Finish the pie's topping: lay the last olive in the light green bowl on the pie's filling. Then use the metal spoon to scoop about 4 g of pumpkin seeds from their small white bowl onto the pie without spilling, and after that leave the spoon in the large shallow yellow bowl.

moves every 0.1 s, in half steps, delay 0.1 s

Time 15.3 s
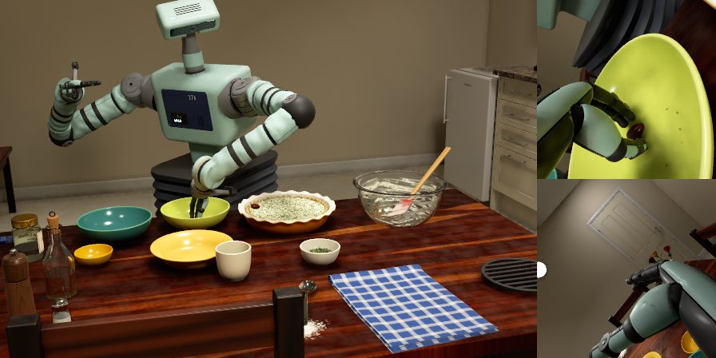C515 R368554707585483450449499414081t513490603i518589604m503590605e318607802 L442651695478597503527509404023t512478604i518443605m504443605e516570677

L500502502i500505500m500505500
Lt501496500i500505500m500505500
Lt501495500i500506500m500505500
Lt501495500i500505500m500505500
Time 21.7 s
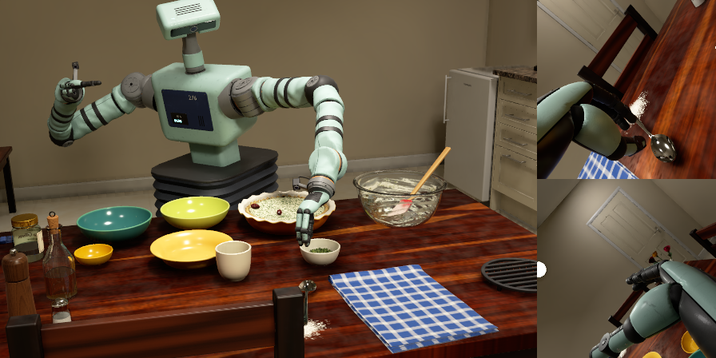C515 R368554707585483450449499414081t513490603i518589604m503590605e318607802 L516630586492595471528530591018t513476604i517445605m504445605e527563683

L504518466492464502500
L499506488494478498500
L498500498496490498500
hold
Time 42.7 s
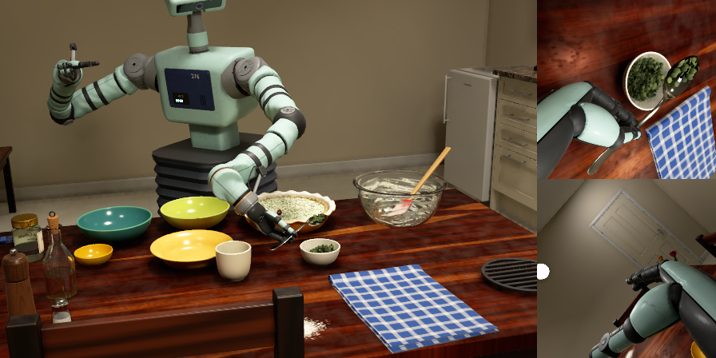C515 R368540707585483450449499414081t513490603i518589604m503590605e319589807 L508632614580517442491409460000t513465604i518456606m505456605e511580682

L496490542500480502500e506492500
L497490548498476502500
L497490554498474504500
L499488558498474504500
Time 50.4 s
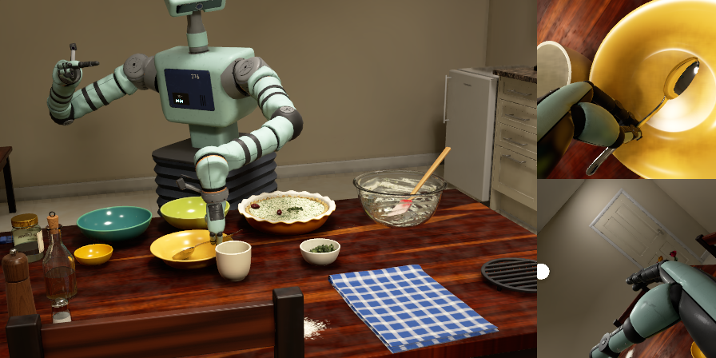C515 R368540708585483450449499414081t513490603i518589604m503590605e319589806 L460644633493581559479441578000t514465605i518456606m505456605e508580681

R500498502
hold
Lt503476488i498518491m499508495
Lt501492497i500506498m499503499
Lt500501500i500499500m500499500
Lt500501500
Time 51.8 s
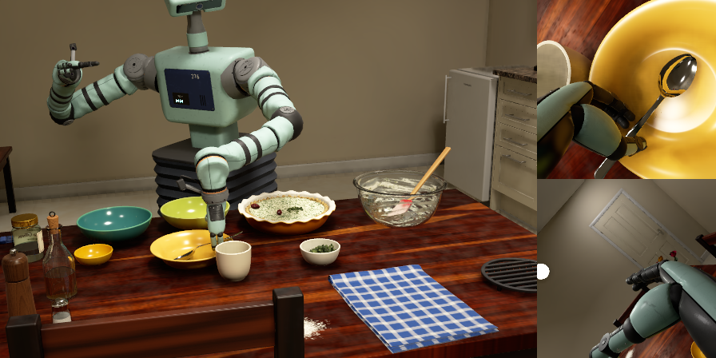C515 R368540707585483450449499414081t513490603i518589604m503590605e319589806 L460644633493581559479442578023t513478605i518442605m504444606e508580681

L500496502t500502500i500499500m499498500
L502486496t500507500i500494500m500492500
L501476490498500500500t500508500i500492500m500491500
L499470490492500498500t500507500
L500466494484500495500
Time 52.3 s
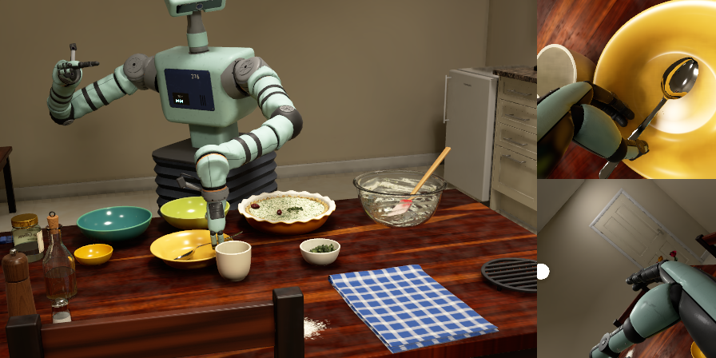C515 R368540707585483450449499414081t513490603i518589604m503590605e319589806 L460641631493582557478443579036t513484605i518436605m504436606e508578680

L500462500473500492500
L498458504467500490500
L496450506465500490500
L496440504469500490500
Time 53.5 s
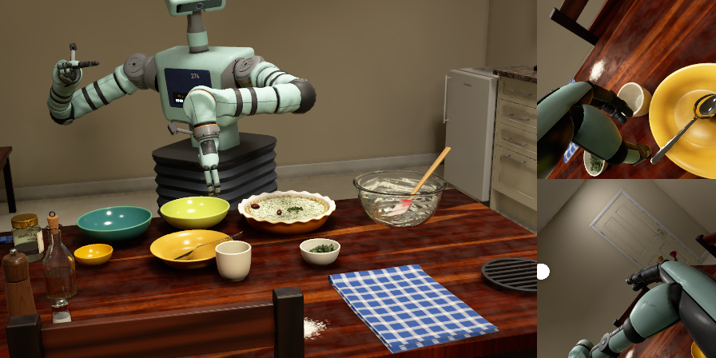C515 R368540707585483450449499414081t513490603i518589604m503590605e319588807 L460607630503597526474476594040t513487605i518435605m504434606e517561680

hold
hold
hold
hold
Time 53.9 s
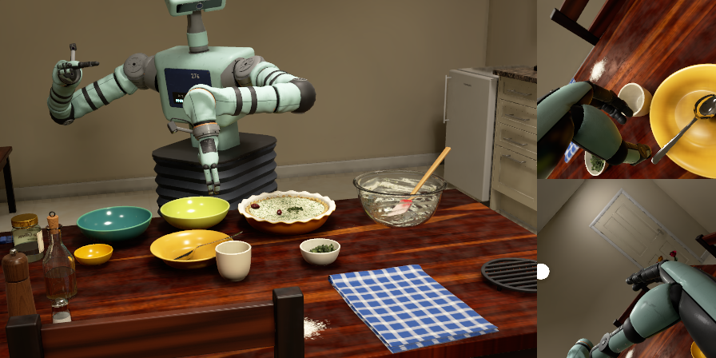C515 R368540707585483450449499414081t513490603i518589604m503590605e319588807 L460606630503597526474476593040t513487605i518435605m504434606e517561680

hold
hold
hold
hold
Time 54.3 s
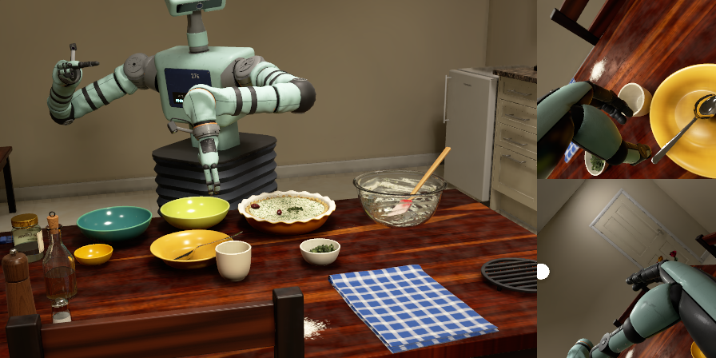C515 R368540707585483450449499414081t513490603i518589604m503590605e319588807 L460606630503597526474476593040t513487605i518435605m504434606e517561680

done
